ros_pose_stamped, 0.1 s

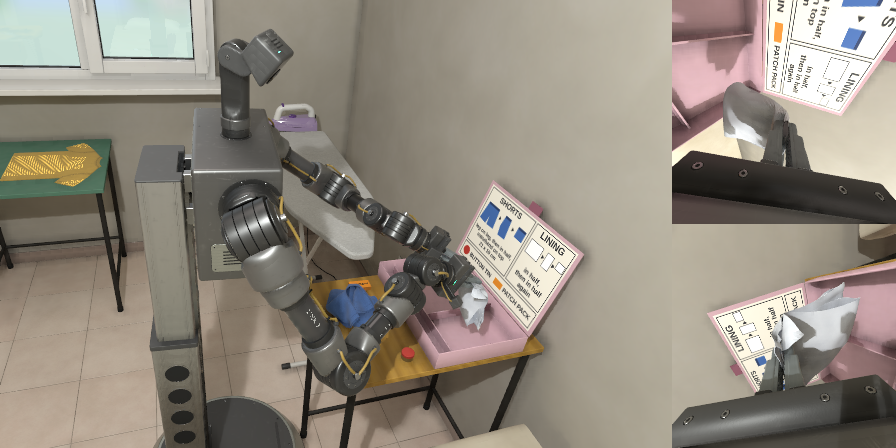R 671 -127 254, 89 18 -43, -43 0 -90, 4. L 663 -46 257, 85 -32 -42, 44 -3 90, 6. Base. Camera 4 -1035 1049, 23 82 -53, 97 -22 9
right_pose: {position: {x: 0.6708, y: -0.1274, z: 0.2537}, orientation: {x: -0.630, y: 0.563, z: -0.318, w: 0.430}}
right_gripper: {position: 0.0042}
left_pose: {position: {x: 0.6629, y: -0.0464, z: 0.2572}, orientation: {x: 0.660, y: 0.524, z: 0.278, w: 0.460}}
left_gripper: {position: 0.0064}
base: {forward: 0.0000, left: 0.0000, turn_left: 0.000}

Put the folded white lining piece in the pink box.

right_pose: {position: {x: 0.7028, y: -0.1117, z: 0.2412}, orientation: {x: -0.647, y: 0.548, z: -0.299, w: 0.437}}
right_gripper: {position: 0.0065}
left_pose: {position: {x: 0.6911, y: -0.0321, z: 0.2451}, orientation: {x: 0.648, y: 0.547, z: 0.281, w: 0.449}}
left_gripper: {position: 0.0073}
